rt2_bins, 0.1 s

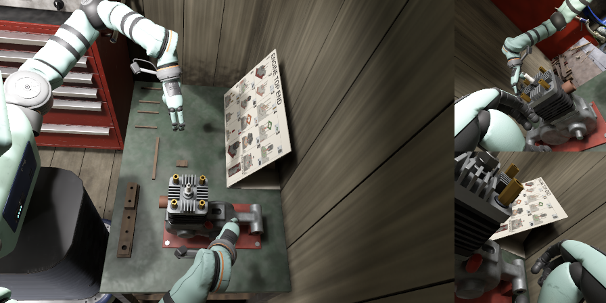R 621 -98 984, 7 13 -99, 52 84 15, 21, tips 14 16 91, 14 62 92, 5 37 62. L 474 186 1082, 8 -19 -98, -37 91 -21, 31, tips 13 -18 105, 20 -61 105, 5 -61 105. Base. Camera 512 -331 1797, 12 51 -85, 99 -2 13

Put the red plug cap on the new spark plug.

0 130 127 124 129 126 130 188 128 128 128 128 128 128 128 128 128 128 128 128 128 128 128 156 128 128 128 128 128 128 128 128 128 128 128 128
